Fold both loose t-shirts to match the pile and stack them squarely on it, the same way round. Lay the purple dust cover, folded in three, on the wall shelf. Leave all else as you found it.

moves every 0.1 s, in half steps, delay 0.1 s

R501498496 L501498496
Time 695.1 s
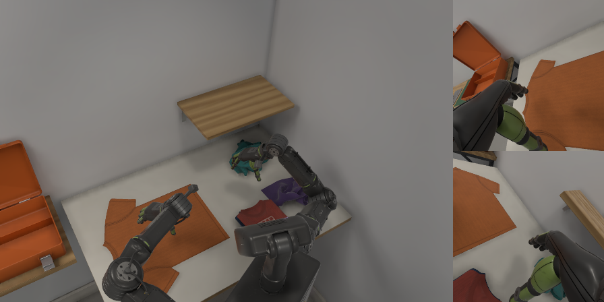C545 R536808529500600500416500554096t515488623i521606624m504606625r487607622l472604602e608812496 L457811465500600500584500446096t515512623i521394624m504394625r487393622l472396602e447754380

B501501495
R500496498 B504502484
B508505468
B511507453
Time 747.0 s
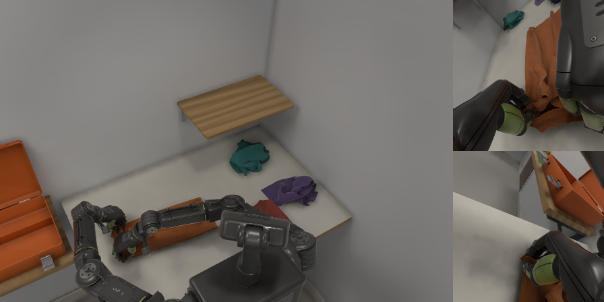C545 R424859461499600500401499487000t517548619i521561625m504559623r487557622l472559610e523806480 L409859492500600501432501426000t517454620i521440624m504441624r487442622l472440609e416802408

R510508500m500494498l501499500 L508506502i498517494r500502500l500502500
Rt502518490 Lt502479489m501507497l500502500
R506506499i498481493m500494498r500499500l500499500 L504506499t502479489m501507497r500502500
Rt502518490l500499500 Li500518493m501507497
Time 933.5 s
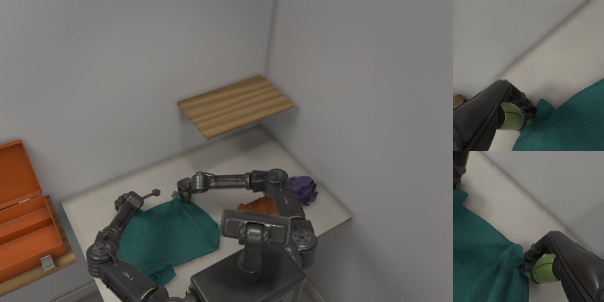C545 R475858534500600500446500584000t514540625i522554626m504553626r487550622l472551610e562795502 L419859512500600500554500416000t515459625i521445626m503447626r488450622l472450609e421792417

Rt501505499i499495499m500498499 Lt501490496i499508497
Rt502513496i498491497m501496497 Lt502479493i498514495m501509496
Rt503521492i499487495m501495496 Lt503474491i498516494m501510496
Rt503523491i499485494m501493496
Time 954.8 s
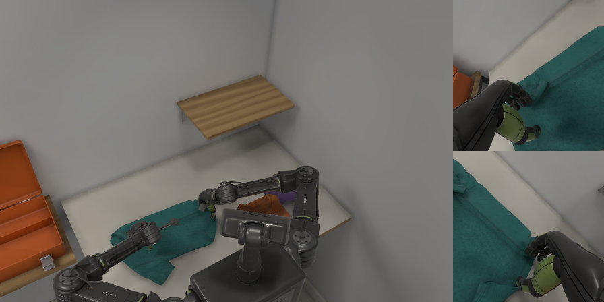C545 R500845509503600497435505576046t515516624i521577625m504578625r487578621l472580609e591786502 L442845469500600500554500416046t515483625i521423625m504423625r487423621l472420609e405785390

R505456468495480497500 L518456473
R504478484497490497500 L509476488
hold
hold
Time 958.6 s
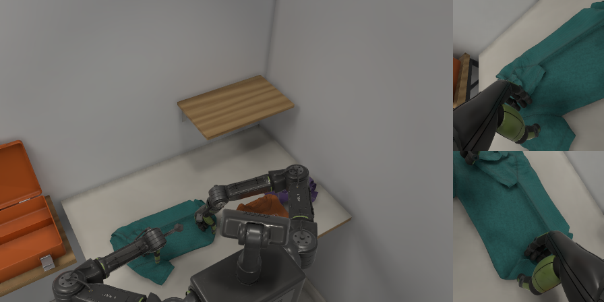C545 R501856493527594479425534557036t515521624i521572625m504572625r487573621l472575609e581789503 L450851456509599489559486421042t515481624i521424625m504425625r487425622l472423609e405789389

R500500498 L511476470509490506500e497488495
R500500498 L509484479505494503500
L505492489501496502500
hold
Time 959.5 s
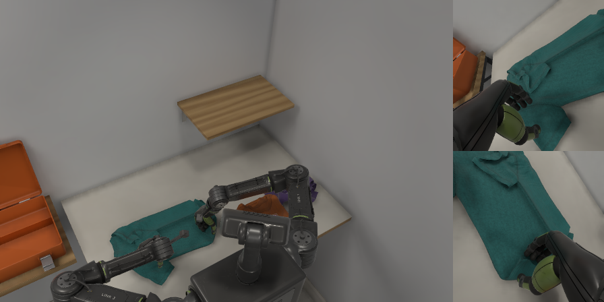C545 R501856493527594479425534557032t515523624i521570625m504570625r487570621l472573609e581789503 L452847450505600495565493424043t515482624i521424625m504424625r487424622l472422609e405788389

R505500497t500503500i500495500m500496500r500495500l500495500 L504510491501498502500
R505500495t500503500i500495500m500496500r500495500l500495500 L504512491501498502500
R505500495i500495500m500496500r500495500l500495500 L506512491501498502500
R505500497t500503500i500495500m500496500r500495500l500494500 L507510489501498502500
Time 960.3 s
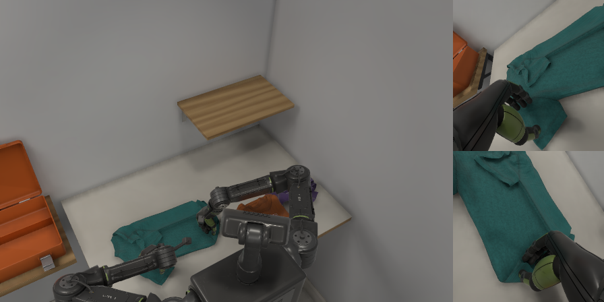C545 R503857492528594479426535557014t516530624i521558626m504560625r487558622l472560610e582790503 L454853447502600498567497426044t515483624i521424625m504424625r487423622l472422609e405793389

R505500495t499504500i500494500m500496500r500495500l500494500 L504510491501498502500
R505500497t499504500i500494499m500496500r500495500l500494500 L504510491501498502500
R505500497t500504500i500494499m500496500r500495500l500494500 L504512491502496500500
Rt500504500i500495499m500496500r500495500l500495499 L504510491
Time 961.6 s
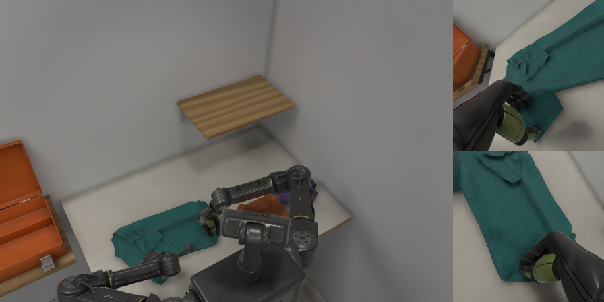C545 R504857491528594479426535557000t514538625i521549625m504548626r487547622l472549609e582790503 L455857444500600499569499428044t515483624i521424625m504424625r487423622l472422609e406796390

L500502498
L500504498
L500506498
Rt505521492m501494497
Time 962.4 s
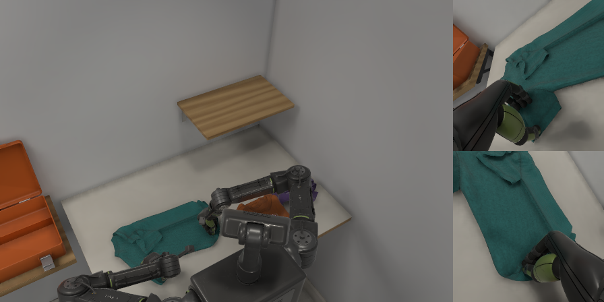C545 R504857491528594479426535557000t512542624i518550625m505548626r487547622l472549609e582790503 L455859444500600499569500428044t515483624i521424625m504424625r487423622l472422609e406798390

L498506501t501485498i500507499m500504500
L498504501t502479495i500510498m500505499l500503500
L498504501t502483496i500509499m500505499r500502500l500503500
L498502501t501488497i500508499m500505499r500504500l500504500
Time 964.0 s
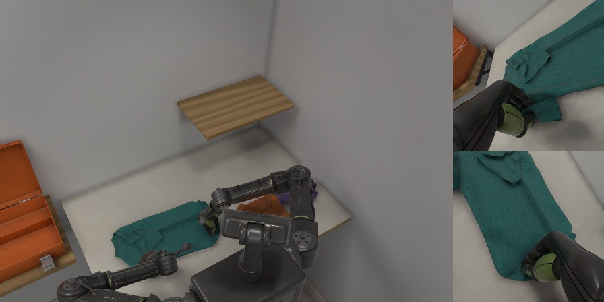C545 R504857491528594479426535557000t512542624i518550625m505548626r487547622l472549609e582790503 L452860448500600500570500428002t516458621i521442623m504441623r487441621l472439609e406797389

L496504501t501492497m500502500l500501500
Lr500501500
Lt501491497i500506499r500501500l500501500
hold
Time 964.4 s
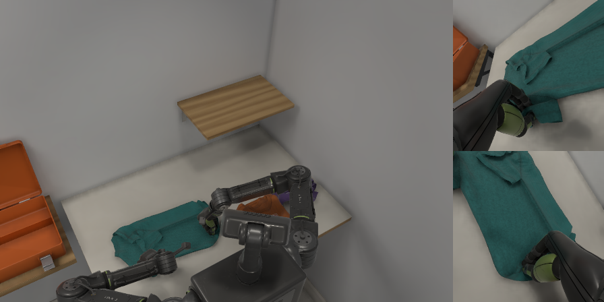C545 R504857491528594479426535557000t512542624i518550625m505548626r487547622l472549609e582790503 L451860448500600500570500428001t516458621i521442624m504442624r487443621l472441609e406797389

Lm500502500r500501500l500501500
L500504498t501490496i500506498r500502500l500502500
Lt501489496i500507498m500503500
Rt505520492
R502498499t504512495i502493497m500499498r500505500l499504501
R505498497t503498499i502504500m499508501r499514502l499511501
R508496494500498500500t502487501i501510500m499516500r500516500l500517501 Lm500503499r500501500l500501500
R508496492t503485501i501516501m500516500r501511500l500512500
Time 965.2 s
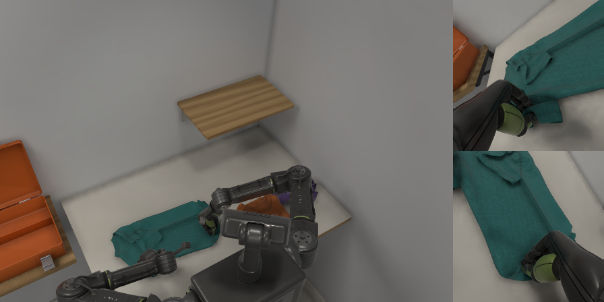C545 R504857491528594479425535557000t513542623i520552625m504552625r487555623l471556610e583790503 L451860448500600500570500428001t517458622i521442624m504443624r487444621l472442609e406797389

R508494492500496502500t503485500i501515499m500514499r501507499 Lt500488496
R510494494t501494500i501509500m500506500l501504499
R507496496t500499500m500501500r500503500 Li499508497
R505496495500498500500t499495500i500506500m500505500r500508500l501509500 Lm500503499r500501500
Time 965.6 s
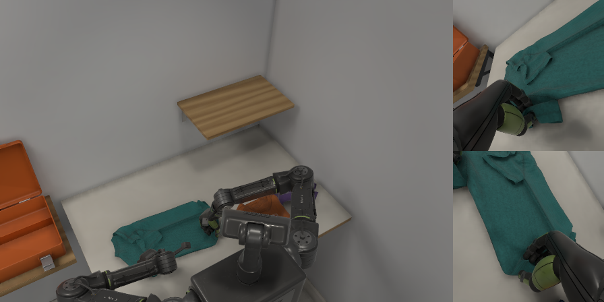C545 R506856490527594480424534555026t515527624i521567625m504567625r488565622l472566609e585790503 L451860448500600500570500428001t517458622i521442624m504443624r487445621l472443609e406797389

R507498496t500494500i500505500l500508500 Lt501488495l500501500
R512498494m500505500 Li500509497
R518498492500498500500
R525498491t500499500
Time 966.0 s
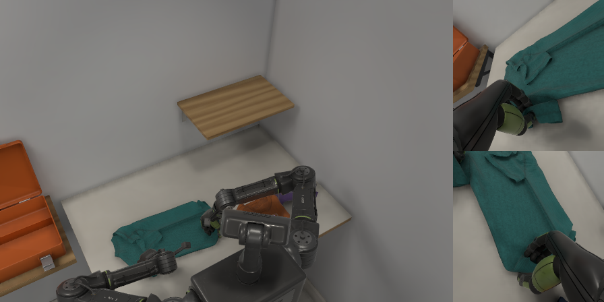C545 R508856489528594480423534554035t515522624i521571625m504572625r488572622l472574609e587789502 L451860449500600500570500428001t516458622i520442624m504443624r487446621l472444609e406797389

R527498490500496500500
R527498490t500497500i500504500m500503500r500504500l500503500
R529498490500498500500i500504501
R529498490500498500500i500504501
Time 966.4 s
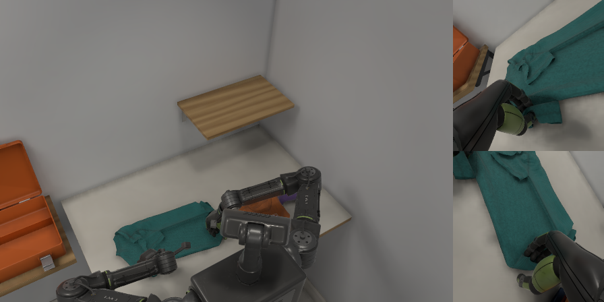C545 R513856487528594481422534553037t515521624i521573625m504573625r488573622l472575609e592789501 L451860448500600500570500428000t517458622i521442625m504443624r487446621l472444609e406797389

R531500491502498500500
R533500491501500502500
R533500491501500502500i499500500
R528500492501502502500t500499500i499501499m500501500l500501500
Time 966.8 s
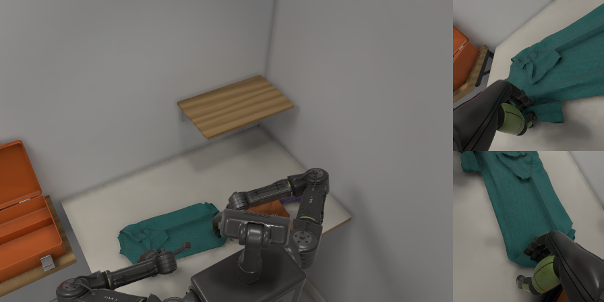C545 R519856486527595482421532552043t515519624i521577626m504575625r488576622l472577609e599789499 L451860448500600500570500428000t517458622i521442625m504443624r487446621l472444609e406797389

R517496496503504503500i499500499
R507492497504506507500
R500484498508510510500i500499500
R500478500510512511500
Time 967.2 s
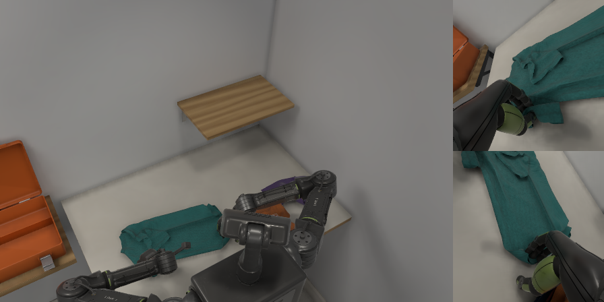C545 R523855485522596484422527556044t515518624i520577625m504576625r488576622l472578609e606789496 L451860448500600500570500428000t517458622i521442625m504443624r487446621l472444609e406797389

R500470502510514511500
R497466503508514510500
R497470503506510510500
R497476505504506507500e507486497
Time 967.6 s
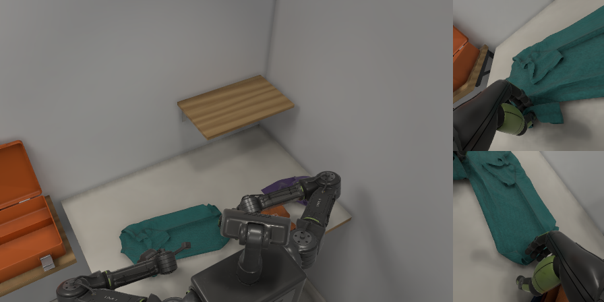C545 R523849486513599489426517565044t515518624i521577625m504576625r488576622l472578609e609788495 L451860448500600500570500428000t517458622i521442625m504443624r487446621l472444609e406797389

R497486503503504503500
hold
hold
hold
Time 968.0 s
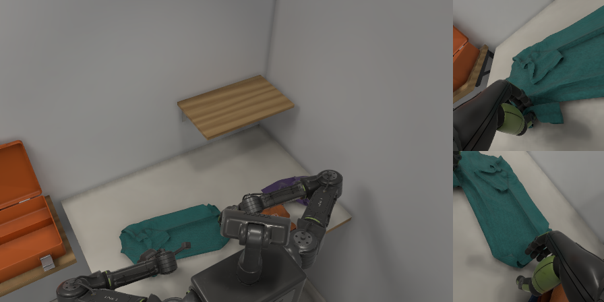C545 R522847486510599491427513567044t515518624i521577625m504576625r488576622l472578609e609786495 L451860448500600500570500428000t517458622i521442625m504443624r487446621l472444609e406797389

R496502493501496502500t500503500i500499500r500499500l501499500
R491506488503494505500t500508499i500496500m500498500
R486512482506490510500t500503500i500499500m500499500
R482516481509486512500t500507499i500496500m500497500l500499500
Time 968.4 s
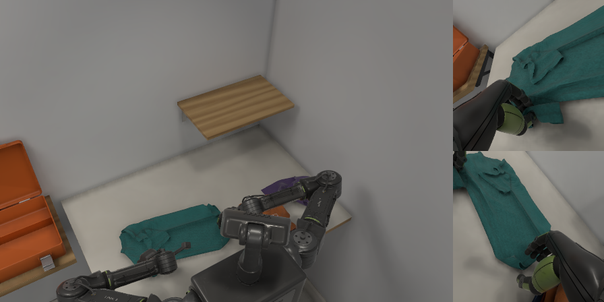C545 R521848485508599493425510565038t515522624i520574625m504575625r488576622l473578609e608787495 L451860448500600500570500428000t517458622i521442625m504443624r487446621l472444609e406797389

R487518485510486511500t500496500i501500500m500499500
R490522489508488510500
R494526492i500501500m500501500
R497526495
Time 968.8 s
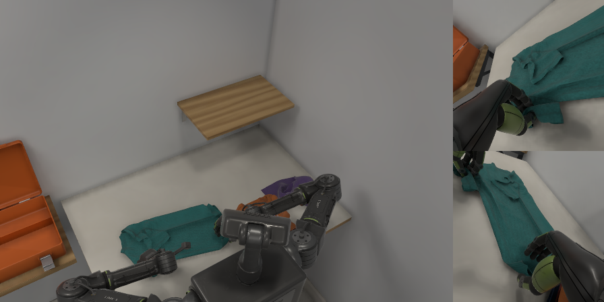C545 R518854482500600500418500558039t515520624i521574625m504574625r488575622l473577609e608792495 L451860448500600500570500428000t517458622i521442625m504443624r487446621l472444609e406797389

R499522498
R500516500
R500508498
hold
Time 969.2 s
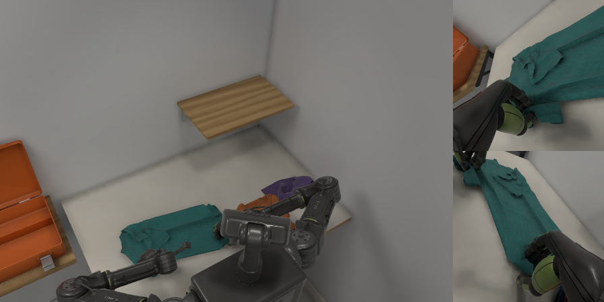C545 R518857482500600500419500558040t515519624i521574625m504575625r488575622l473577609e608794495 L451860448500600500570500428000t517458622i521442625m504443624r487446621l472444609e406797389

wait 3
R498500500
R498502500
R500504498
R500504498
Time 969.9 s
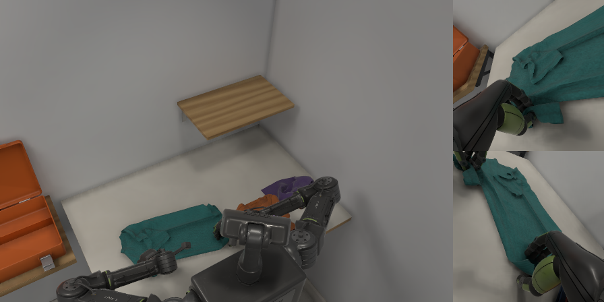C545 R517858482500600500419500558040t515519624i521574625m504575625r488575622l473577609e608795495 L451860448500600500570500428000t517458622i521442625m504443624r487446621l472444609e406797389

hold
R500502500
R500504500
hold
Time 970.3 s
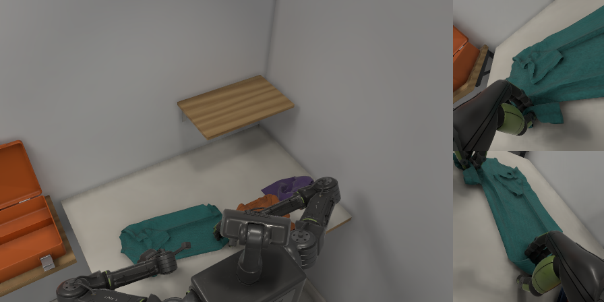C545 R517859482500600500419500558040t515519624i521574625m504574625r488575622l473577609e608795495 L451860448500600500570500428001t517458622i521442625m504443624r487446621l472444609e406797389

R500502498t500502500i500499500r500494500l500494500
Rt501508499i500496500m500499500
Rt500503500i500499500m500500501
Rt500509499i500495500m500498500r500498500
R500504498t500499500i500499500m500500501r500498500l500499500
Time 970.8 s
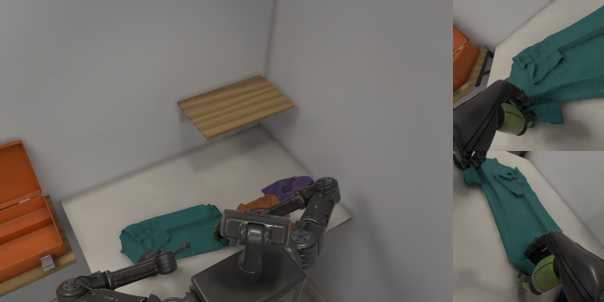C545 R517858482500600500419500558034t516524623i521572625m504574625r488570622l472571609e608795495 L451860448500600500570500428000t517458622i521442625m504443624r487446621l472444609e406797389

Rt500506499i500496499m500498499l500498500
Rt500498501i500499500m500500501r500498500
Rt500504500i500497500m500499500
Rt500508499i500495500m500498500
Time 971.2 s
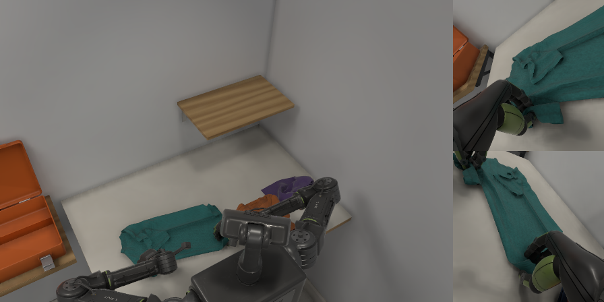C545 R517859482500600500419500558029t515527623i521569625m504572625r488568622l472569609e608795495 L451860448500600500570500428000t517458622i521442625m504443624r487446621l472444609e406797389

R502502499t501510498i500494499m500497500r500498500l500499500
Rt501512496i500492498m500495499l500498500
Rt501507498i500494499r500497500l500497500
R500502498t500508498i500493499m500496500r500497500l500497500
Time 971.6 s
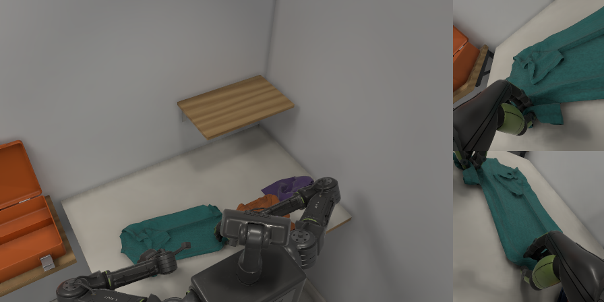C545 R517859482500600500419500558011t516539620i521562624m504567624r488565622l472568609e608795494 L451860448500600500570500428000t517458622i521442625m504443624r487446621l472444609e406797389

R500502498t500505499l500497500
Rm500498500r500498500l500497500
Rt500499501i500498500m500498500r500497500l500497500
R500504500t500500501
Ri500498500l500498500
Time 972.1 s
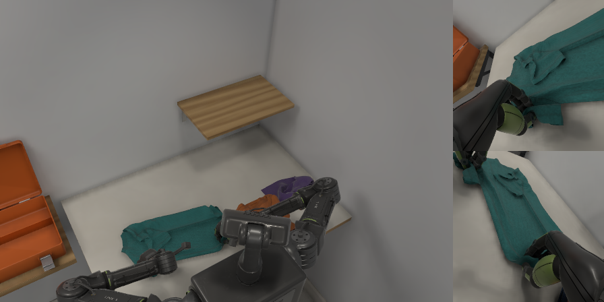C545 R517859482500600500419500558004t516542620i521559624m504564624r488562622l472564609e608795495 L451860448500600500570500428000t517458622i521442625m504443624r487446621l472444609e406797389

R502502499t500507498i500495499m500497500r500498500l500498500
Rt501508497i500495499
Rt501508497i500494498m500497500r500498500l500498500
Rt501508497i499493498m500497500r500498500l500498500
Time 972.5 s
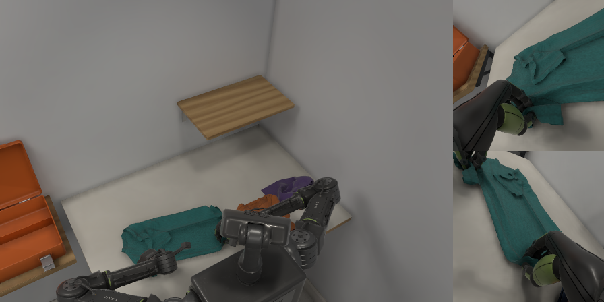C545 R517859482500600500419500558001t516544621i521558624m504560624r488558622l472560609e608795495 L451860448500600500570500428000t517458622i521442625m504443624r487446621l472444609e406797389

Rr500498500
Rl501498500
Rt501509497i500492498m500497500r500498500
Rm500497499
Rl500499500
Rt501511496i499491497m500496499r500498500l500499500
hold
Rl500499500
Ri500490497l500499500
hold
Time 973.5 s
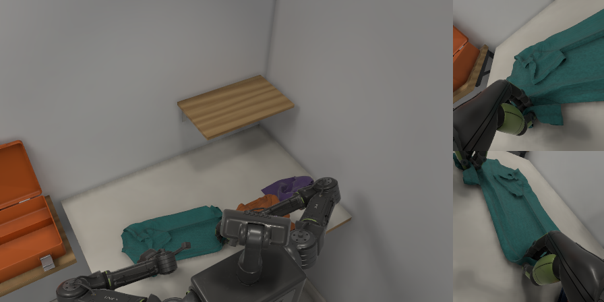C545 R517859482500600500419500558000t516543622i521558625m504559625r488555622l473557609e608795494 L451860448500600500570500428000t517458622i521442625m504443624r487446621l472444609e406797389

Rl500499500
R500502500499502498500t501512495r500499499 L499500498499500498500
R500496498497506495500m501496498 L499492498497502497500
R500488500496510493500 L498480500493504494500
R500480502494514490500 L498466501492506492500
R497476503492516490500i499490496m500496499 L497462503490508491500
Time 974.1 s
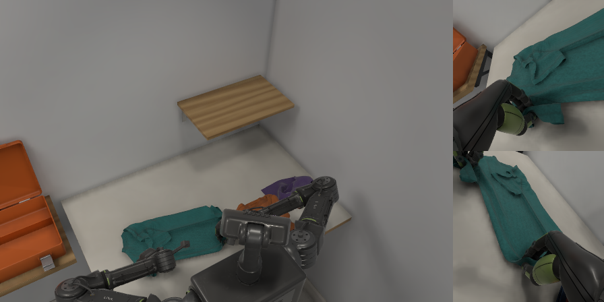C545 R517857483503600497422505562000t517543622i521558625m504559624r488554621l472556609e605794496 L451857448503600497568495427001t517458622i521442625m504443624r487446621l472444609e405794387

R497476503492518490500 L497462505490510491500
R497478505490520489500 L495466511490510491500
R496480509488520489500r500499500 L492472517488512491500
R495484513488520489500l500499500 L491474521488512491500
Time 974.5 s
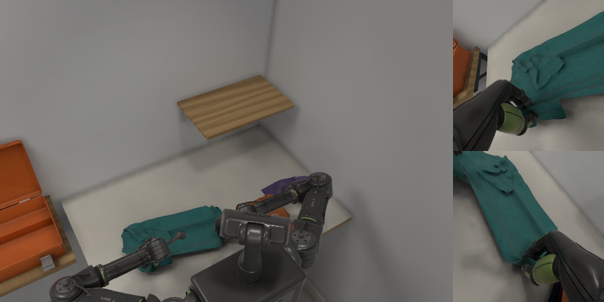C545 R517853483509599490430513571000t516543622i521557625m504559625r488554621l472556609e601792498 L450850450509599489563486423001t517458622i521442625m504443624r487446621l472444609e404790386

R495488513490520489500 L490476524488512491500
R497490514488520489500 L492482527488512491500e501478513
R496492516488520489500 L491484529488514491500m500503499
R496494516488520491500t501513495e482490506 L491486529488514491500
